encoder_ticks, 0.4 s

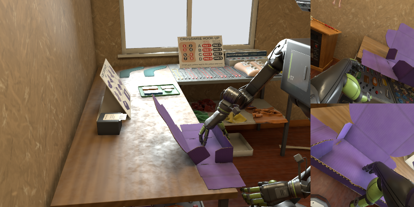R joints 31 15 -51 109 13 -100 53, 422 -41 787, -18 -1 -98, 98 0 -18, 96, tips 18 -10 122, 21 104 125, 4 107 125, -13 107 122, -28 104 102. L joints -30 50 -12 106 20 5 88, 361 255 738, 38 -80 -47, -91 -42 -1, 73, tips 15 -3 124, 21 -91 125, 4 -91 125, -13 -91 122, -27 -91 108. Torso joints 393. Base. Camera 802 1171 1447, -8 -93 -36, -100 9 -2
2401,2219,1472,3286,2194,908,2652,96,18,-10,122,21,104,125,4,107,125,-13,107,122,-28,104,102,1705,2612,1910,3258,2275,2103,3050,73,15,-3,124,21,-91,125,4,-91,125,-13,-91,122,-27,-91,108,393,0,0,2048

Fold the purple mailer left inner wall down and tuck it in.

2398,2216,1477,3261,2221,910,2642,86,18,-8,123,21,106,125,6,103,127,-13,106,121,-28,105,103,1731,2611,1894,3248,2277,2092,3052,74,15,-3,124,21,-91,125,4,-91,125,-13,-91,121,-27,-93,107,392,0,0,2048
